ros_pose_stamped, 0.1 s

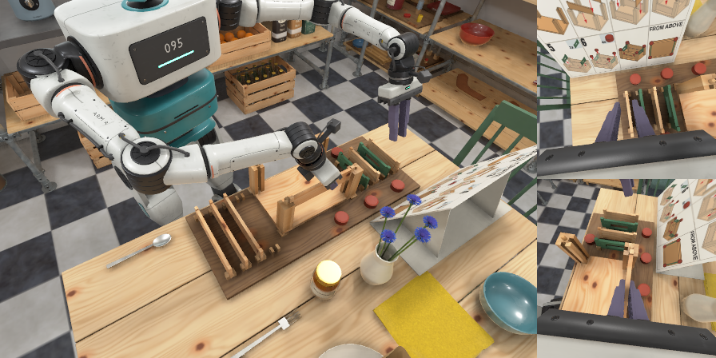R 531 168 128, 13 48 -87, 96 -26 0, 8. L 576 450 152, 33 -9 -94, -27 -96 -1, 27. Base. Camera 774 -357 801, -43 47 -77, 73 68 1
right_pose: {position: {x: 0.5306, y: 0.1677, z: 0.1279}, orientation: {x: -0.768, y: -0.585, z: -0.205, w: 0.159}}
right_gripper: {position: 0.0082}
left_pose: {position: {x: 0.5755, y: 0.4504, z: 0.1522}, orientation: {x: 0.976, y: -0.134, z: 0.173, w: 0.020}}
left_gripper: {position: 0.0275}
base: {forward: 0.0000, left: 0.0000, turn_left: 0.000}

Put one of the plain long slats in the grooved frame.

right_pose: {position: {x: 0.5305, y: 0.1673, z: 0.0892}, orientation: {x: -0.768, y: -0.586, z: -0.205, w: 0.158}}
right_gripper: {position: 0.0001}
left_pose: {position: {x: 0.5755, y: 0.4503, z: 0.1520}, orientation: {x: 0.976, y: -0.134, z: 0.173, w: 0.020}}
base: {forward: 0.0000, left: 0.0001, turn_left: 0.000}
